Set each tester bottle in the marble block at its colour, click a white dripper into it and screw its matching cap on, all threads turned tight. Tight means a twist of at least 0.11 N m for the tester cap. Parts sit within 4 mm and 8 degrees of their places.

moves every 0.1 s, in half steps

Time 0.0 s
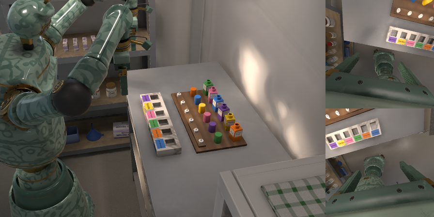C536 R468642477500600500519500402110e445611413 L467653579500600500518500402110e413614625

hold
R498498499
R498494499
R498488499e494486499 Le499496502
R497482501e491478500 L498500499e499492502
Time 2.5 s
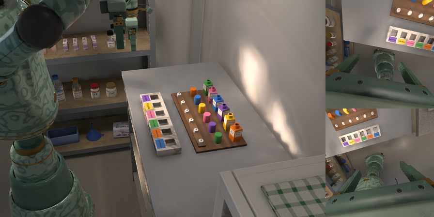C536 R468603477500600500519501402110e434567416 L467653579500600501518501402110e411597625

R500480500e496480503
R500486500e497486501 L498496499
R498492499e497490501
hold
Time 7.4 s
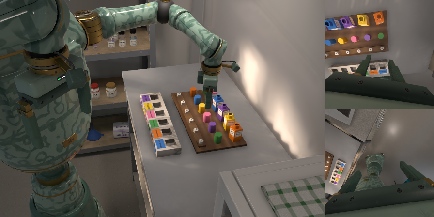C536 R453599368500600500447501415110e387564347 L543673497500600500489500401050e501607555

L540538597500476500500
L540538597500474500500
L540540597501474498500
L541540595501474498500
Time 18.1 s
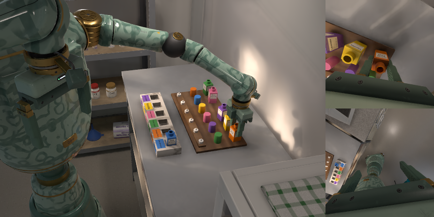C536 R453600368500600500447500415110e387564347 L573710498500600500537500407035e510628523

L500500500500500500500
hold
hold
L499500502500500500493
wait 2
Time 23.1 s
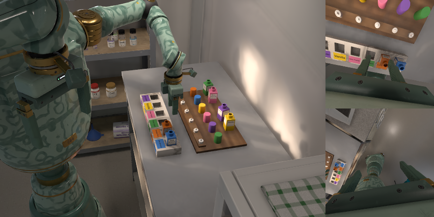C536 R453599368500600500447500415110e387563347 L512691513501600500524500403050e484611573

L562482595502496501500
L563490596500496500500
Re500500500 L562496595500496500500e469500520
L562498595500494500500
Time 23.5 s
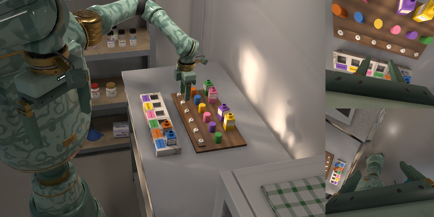C536 R453599368500600500447501415110e387563347 L525689534500600499527500404050e476609579

L562500595
L560504594501496498500
L562506595501496498500
L562510595503496499500
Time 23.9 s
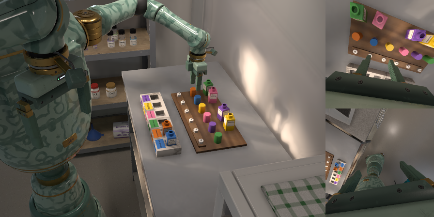C536 R453599368500600500447501415110e387564347 L537690554499600499530499405050e475609580

L563512596503496499500
L562514593501496498500
L559520591501496498500
L555524582
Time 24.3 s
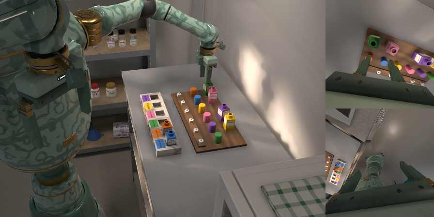C536 R453599368500600500447500415110e387564347 L549693574499600499533499406050e482610575

L540524561
L528524541504500497500
L513516518
L504506505
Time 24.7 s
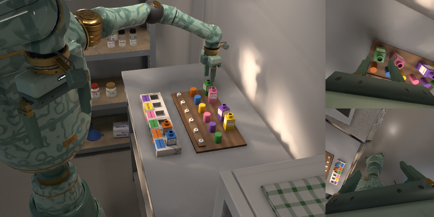C536 R453599368500600500447500415110e387564347 L554697581500600500533500406050e489613569

L500500500
hold
hold
L498524499
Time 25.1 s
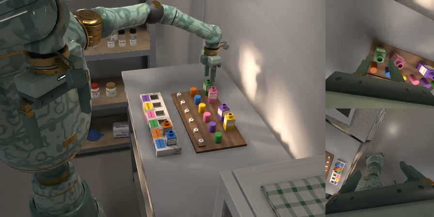C536 R453599368500600500447500415110e387563347 L554698581501600500533500406050e489613569

L496548500
L497554501
L499544502e519518476
L498530499
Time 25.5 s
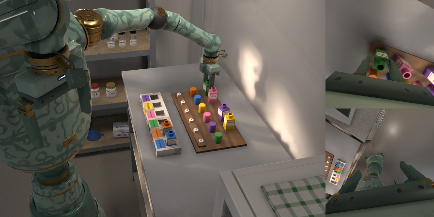C536 R453599368500600500447500415110e387563347 L554708581500600500533500406050e493618564

L501512498
hold
L499500502
L499500502500500500479
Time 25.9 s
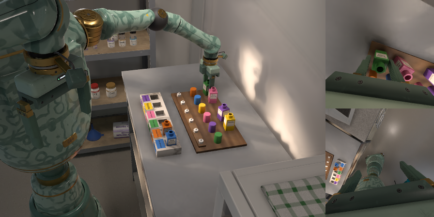C536 R453599368500600500447500415110e387563347 L554709581500600500533500406050e494619563

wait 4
L497500501500500500493
hold
hold
L493468492
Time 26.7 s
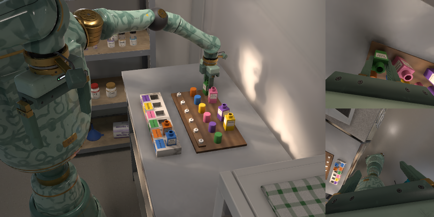C536 R453599368500600500447500415110e387563347 L554709581500600500533500406035e493619563

L482440482499502502500
L463436458
L443450435499504502500
L435464421500506500500
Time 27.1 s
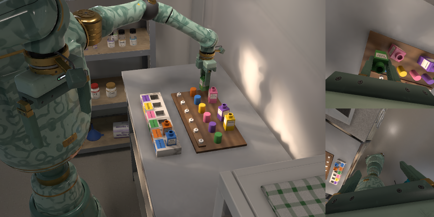C536 R453599368500600500447500415110e387563347 L547698573500600501531500405035e483611574

L432476418497506501500
L429484416497504501500
L428490418499504502500
L426494417499506502500e477498515
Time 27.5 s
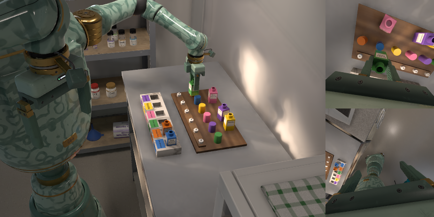C536 R453599368500600500447500415110e387563347 L533694556501600501528500404035e473608581

L427498415498506504500e486500511
L427502415498504504500e494502504
L427504415499504502500e503500499
L426508417499506502500e510502494
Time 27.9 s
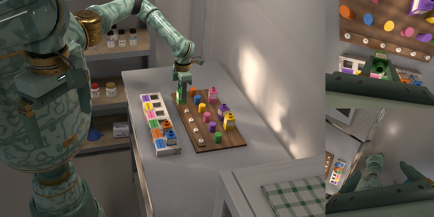C536 R453599368500600500447500415110e387564347 L518695538501600500525500403035e471608582

L428510418
L432514422499504502500
L439518430
L456524450
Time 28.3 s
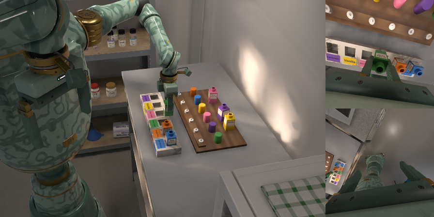C536 R453599368500600500447500415110e387564347 L505698521500600500522500402035e477610579

L472526472
L488516489
hold
L500500500
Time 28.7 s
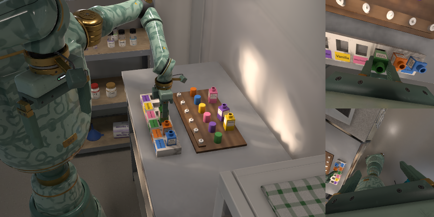C536 R453599368500600500447500415110e387564347 L501701517500600500522500402035e480611576

hold
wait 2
L500506500
L500516500
L500524500
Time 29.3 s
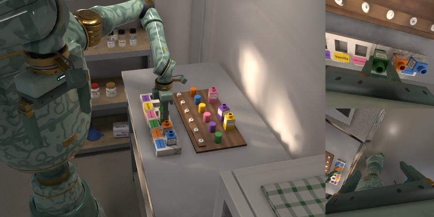C536 R453599368500600500447500415110e387564347 L501703517500600500522500402035e481611576

L500528500
L500528500
L498522499
L497512501
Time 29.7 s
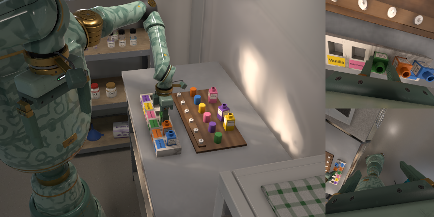C536 R453599368500600500447500415110e387564347 L502709517500600500522500402035e483613574

hold
hold
L500500500500500500510
hold
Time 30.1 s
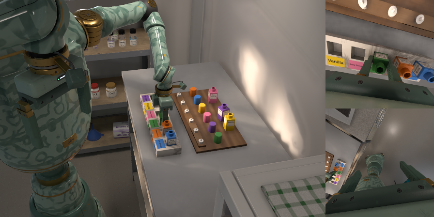C536 R453599368500600500447500415110e387564347 L501709517500600500522500402045e484613573

hold
hold
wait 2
L502464501500502500500
L508430506500504500505
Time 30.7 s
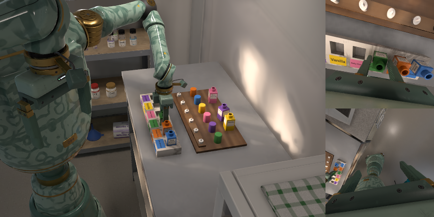C536 R453600368500600500447500415110e387564347 L502705517500600500521500402046e483612574

L533428528500506500500
L561448552500506500500
L581468566500508500500
L588478570500508500500
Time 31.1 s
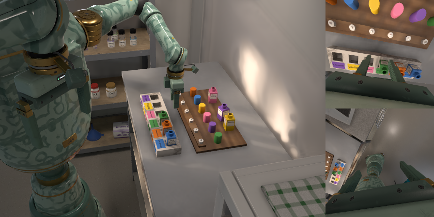C536 R453599368500600500447500415110e387564347 L515695528500600500516500401050e475609579

Re498500499 L588486570500508500500e496504503
L588490570501508498500
L588494570501508498500
L587498572501506498500
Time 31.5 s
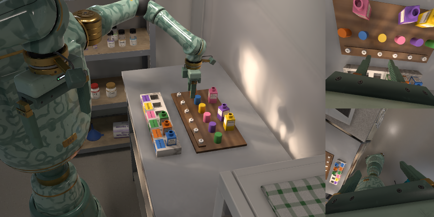C536 R453599368500600500447501415110e387564347 L533693544499600499510499401050e476609579

L590500571501506498500
L588504570503508499500
L582508567503506499500
L578512563501504498500
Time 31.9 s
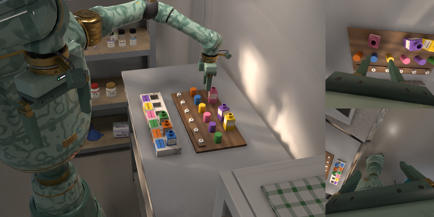C536 R453599368500600500447500415110e387564347 L551694558499600499506499400050e485611573

L558518548
L538522531
L517516515
L506506505
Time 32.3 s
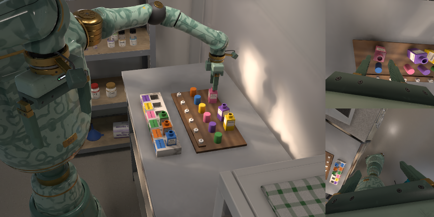C536 R453600368500600500447500415110e387564347 L558697564499600499505499400050e492613566

hold
hold
hold
L500524500501502498500
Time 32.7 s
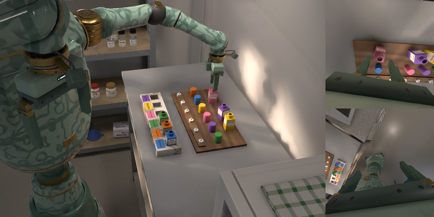C536 R453599368500600500447500415110e387564347 L558698564500600500505500400050e492613566

L500546500
L499554502
L499544502e518516478
L500530500
